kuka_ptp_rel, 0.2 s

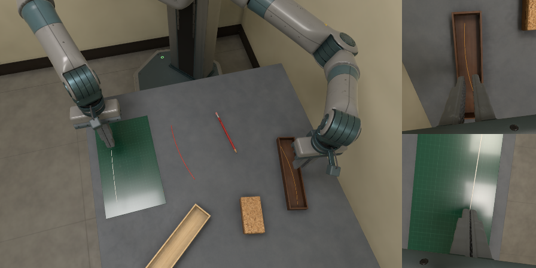R joints 99 -12 -109 60 -75 66 22, 660 222 853, 12 15 -98, 74 -67 -1, 1. L joints -20 76 39 88 75 -108 30, 378 757 869, -1 -1 -100, 67 -75 0, 13. Torso joints 610. Camera 820 639 1700, -38 -21 -90, -56 82 4

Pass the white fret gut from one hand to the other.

R: GRIP(2.9)
